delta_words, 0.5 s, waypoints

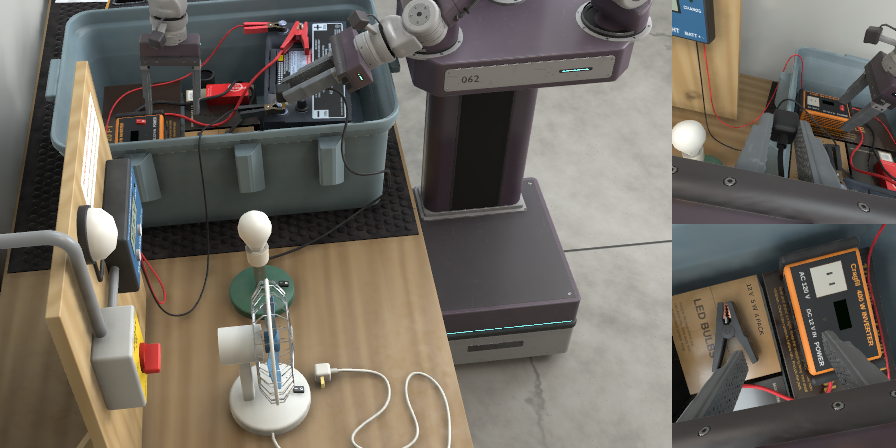R -342 1210 1474, -7 97 -23, -99 -9 -8, 80. L -98 1063 1337, -89 45 -11, -12 0 99, 25. Camera 2036, -1 72 69, 100 2 0

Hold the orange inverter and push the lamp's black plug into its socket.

R left 62 down 10 near 12 ccw 1 tipleft 5 open 30 L up 1 away 1 close 25
